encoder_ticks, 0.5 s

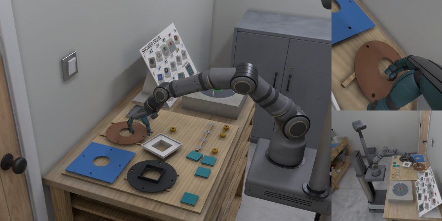R joints -28 42 -28 80 24 29 -5, 629 85 38, -5 1 -100, 100 -2 -5, 64, tips 12 1 105, 18 77 105, 3 78 105. Torso joints 507. Base. Camera 64 1361 947, 29 -81 -50, -94 -35 2
1729,2523,1727,2961,2319,2378,1997,64,12,1,105,18,77,105,3,78,105,507,0,0,2048

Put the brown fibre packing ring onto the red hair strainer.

1730,2539,1733,2968,2324,2356,2000,64,13,1,105,17,77,105,3,78,105,507,0,0,2048
